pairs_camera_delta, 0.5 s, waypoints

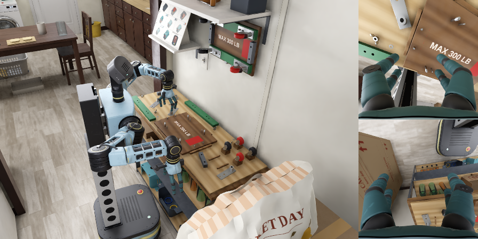R -30 294 1334, -1 82 57, -37 -53 76, 112, tips 19 -66 131, 19 66 131, -19 66 131, -19 -66 131. L -75 -90 1871, 0 83 56, 79 34 -50, 73, tips 19 44 131, 19 -45 131, -19 -45 131, -19 45 131. Base. Camera 1129, 1 -82 -57

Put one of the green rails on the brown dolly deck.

R: position x=+0 y=+0 z=+0 rotation rx=-0.1 ry=+0.0 rz=-0.1 | L: position x=-129 y=-47 z=+120 rotation rx=+0.0 ry=-32.2 rz=-21.2 grip=-19 thumb thumb_x=+0 thumb_y=-6 thumb_z=+0 index index_x=+0 index_y=+9 index_z=+0 middle middle_x=+0 middle_y=+9 middle_z=+0 ring ring_x=+0 ring_y=-9 ring_z=+0 | base forward=-1 left=+1 turn_left=+0.1
